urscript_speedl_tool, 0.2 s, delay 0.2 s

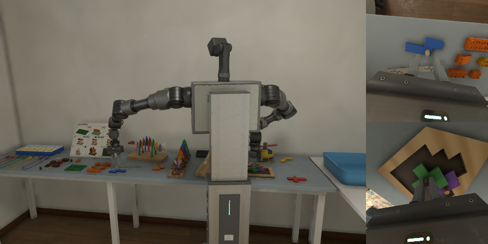R 482 664 1605, 0 100 0, 51 0 86, 12. L -493 638 1668, 0 100 0, -95 0 32, 33. Base. Camera 1450, 0 21 98, 100 2 0

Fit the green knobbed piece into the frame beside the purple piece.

speedl(in_tool([-0.001, 0.005, 0.010, 0.00, 0.00, 0.00]), a=5) # right
rq_move(255) # right
speedl(in_tool([0.000, 0.000, 0.000, 0.00, 0.00, 0.00]), a=5) # left
rq_move(178) # left
set_base([0.000, 0.000, 0.00])
